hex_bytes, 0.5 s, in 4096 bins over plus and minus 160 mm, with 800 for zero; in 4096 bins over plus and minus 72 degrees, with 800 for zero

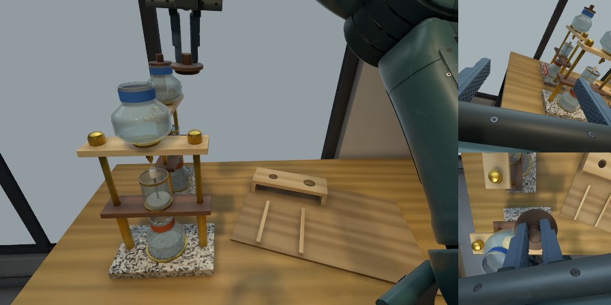R -76 36 432, -9 97 24, 97 3 22, 16. L -416 194 106, 8 7 99, 98 -16 -7, 110. Base. Head -28 29. Camera 463, 0 48 88, 100 0 0

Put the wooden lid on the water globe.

5C545576E7E679A7B7FF2800800800800800800000800800800800800
